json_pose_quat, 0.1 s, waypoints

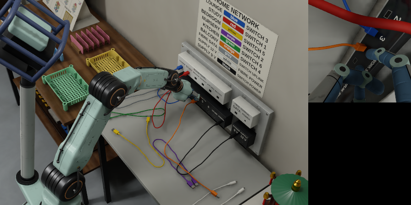R 650 127 144, 59 5 -81, 81 4 59, 31, tips 0 28 102, 18 10 147, -19 11 147. Base. Camera -269 -919 1465, 40 59 -70, 83 -56 1
{"arm": {"position": [0.650, 0.127, 0.144], "rotation": [0.207, 0.653, 0.691, 0.231], "gripper": 0.031, "thumb": [0.000, 0.028, 0.102], "index": [0.018, 0.010, 0.147], "middle": [-0.019, 0.011, 0.147]}, "base": [0.000, 0.000, 0.000]}

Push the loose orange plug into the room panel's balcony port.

{"arm": {"position": [0.636, 0.120, 0.170], "rotation": [0.200, 0.653, 0.693, 0.230], "gripper": 0.032, "index": [0.019, 0.010, 0.147], "middle": [-0.019, 0.011, 0.146]}}
